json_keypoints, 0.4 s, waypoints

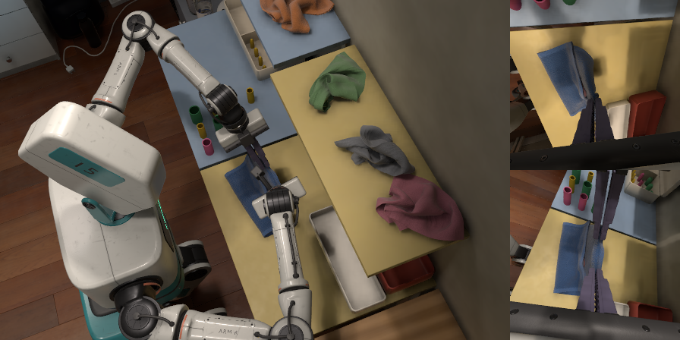R 445 28 161, 15 51 -84, 97 7 21, 3. L 437 123 165, 23 -30 -93, 97 7 22, 4. Base. Camera 267 -600 1515, 9 46 -88, 93 -35 -9
{"right": {"points": [427.4, -33.6, 262.5, 434.4, 27.3, 158.7, 456.6, 28.8, 163.6]}, "left": {"points": [409.3, 158.3, 275.8, 448.8, 123.6, 167.3, 425.6, 122.0, 162.0]}, "base": [0.0, 0.0, 0.000]}

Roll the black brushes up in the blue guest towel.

{"right": {"points": [417.4, -33.3, 274.5, 420.6, 27.1, 170.3, 440.3, 28.6, 173.8]}, "left": {"points": [398.7, 157.5, 289.2, 431.2, 122.9, 178.6, 411.6, 121.5, 175.0]}, "base": [0.2, 0.0, 0.000]}
